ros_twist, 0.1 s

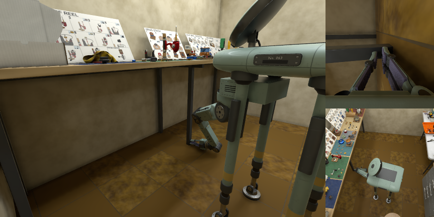R 731 -272 43, 97 17 -18, -17 -3 -98, 12. Base. Camera -223 732 802, 78 -55 -30, -58 -81 -2

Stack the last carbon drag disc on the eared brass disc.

twist: {linear: {x: 0.002, y: 0.001, z: -0.007}, angular: {x: 0.00, y: 0.00, z: 0.00}}
gripper: {position: 0.012}
cmd_vel: {linear: {x: 0.000, y: 0.000}, angular: {z: 0.00}}
